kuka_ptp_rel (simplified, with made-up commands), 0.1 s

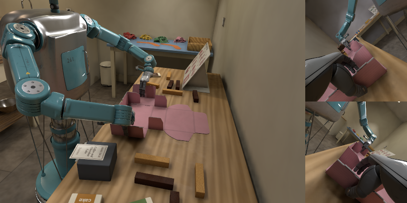R joints 62 45 -73 74 125 -63 -88, 478 -181 42, -2 28 -96, -9 96 28, 51, tips 15 12 124, 21 78 125, 4 79 125. L joints 51 54 -65 91 117 -52 -76, 446 185 42, 3 -28 -96, -8 96 -28, 52, tips 15 -12 124, 21 -79 125, 4 -78 126. Torso joints 322. Base. Camera 728 -913 576, -17 87 -46, 97 22 5

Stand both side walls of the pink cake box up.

R: PTP_REL {A1 0.55, A2 0.22, A3 0.42, A4 1.18, A5 0.07, A6 -0.12, A7 1.31}
R: GRIP(38.2)
L: PTP_REL {A1 0.64, A2 0.18, A3 0.35, A4 1.23, A5 -0.10, A6 -0.07, A7 1.68}
L: GRIP(38.3)
